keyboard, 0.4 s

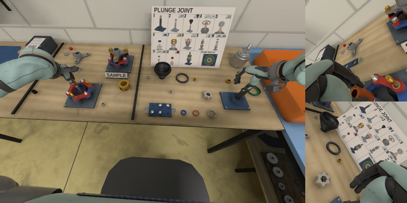R 344 379 303, 0 100 0, -28 0 96, 25, tips 13 21 105, 18 58 106, 4 58 105. L -371 421 369, 0 100 0, 45 0 -89, 17, tips 13 -25 104, 18 -53 105, 3 -56 105. Base. Camera 542, -1 86 52, 100 1 0

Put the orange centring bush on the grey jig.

L> d1 f7 j1 x15
